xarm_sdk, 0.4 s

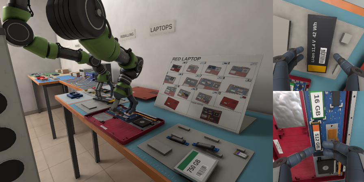R 297 -73 823, 5 0 -100, 100 2 5, 18, tips 0 -17 129, 12 17 131, -12 17 131. L 372 240 843, -2 -1 -100, 98 19 -2, 79, tips 0 49 146, 12 -47 147, -12 -48 147. Base. Camera -71 -600 1089, 62 75 -24, 76 -65 -5
right.set_servo_cartesian([296.8, -72.8, 822.8, 177.4, 0.2, 91.3])
right.set_gripper_position(119)
right.move_thumb(0.0, -17.4, 129.0)
right.move_index(11.5, 17.4, 130.8)
right.move_middle(-11.5, 17.4, 130.9)
left.set_servo_cartesian([371.9, 239.5, 843.0, -178.8, 0.3, 100.9])
left.set_gripper_position(536)
left.move_thumb(0.0, 49.0, 145.6)
left.move_index(11.5, -47.4, 146.7)
left.move_middle(-11.5, -47.8, 146.8)
base.move(0.0, 0.0, 0.0)

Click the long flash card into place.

right.set_servo_cartesian([314.9, -56.4, 823.7, 169.9, -0.2, 91.2])
right.set_gripper_position(272)
right.move_thumb(0.0, -29.4, 130.0)
right.move_index(11.5, 28.3, 130.8)
right.move_middle(-11.5, 28.4, 130.9)
left.set_servo_cartesian([371.9, 239.4, 843.1, -178.8, 0.3, 100.9])
left.set_gripper_position(537)
left.move_thumb(0.0, 48.8, 145.9)
left.move_index(11.5, -47.7, 146.7)
left.move_middle(-11.5, -48.2, 146.8)
